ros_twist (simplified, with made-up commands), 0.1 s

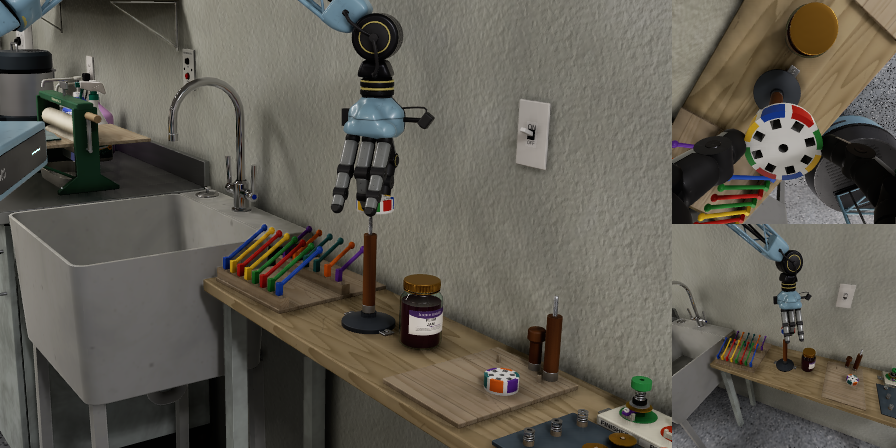R 767 149 255, 1 -2 -100, -46 -89 1, 60, tips 0 -44 176, 30 105 172, 0 40 178, -30 105 172. Camera 579 -1423 612, 7 96 -25, 100 -7 1

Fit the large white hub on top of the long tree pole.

twist: {linear: {x: -0.016, y: 0.028, z: -0.014}, angular: {x: -0.01, y: 0.00, z: -0.23}}
gripper: {position: 0.046}
thumb: {thumb_x: 0.000, thumb_y: 0.000, thumb_z: 0.000}
index: {index_x: 0.000, index_y: 0.000, index_z: 0.000}
middle: {middle_x: 0.000, middle_y: 0.000, middle_z: 0.000}
ring: {ring_x: 0.000, ring_y: 0.000, ring_z: 0.000}
